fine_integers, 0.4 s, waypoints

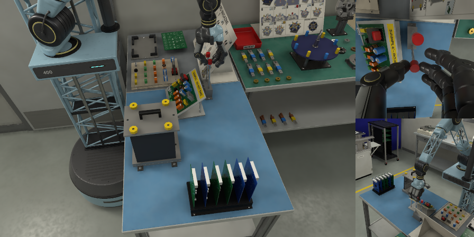R 157 635 226, 0 8 -100, 3 100 8, 15, tips 0 -21 176, 30 27 178, 0 18 177, -30 27 178. Base. Camera 1102 378 928, -66 7 -75, 14 99 -4
15687,63479,22556,-545,-31329,-1319,1499,0,-2071,17634,3034,2744,17786,0,1758,17680,-3034,2729,17782,0,0,0

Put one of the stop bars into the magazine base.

15684,63549,26255,-546,-31329,-1330,46,0,-1196,17342,3034,2753,17780,0,672,17273,-3034,2761,17790,-1,0,0
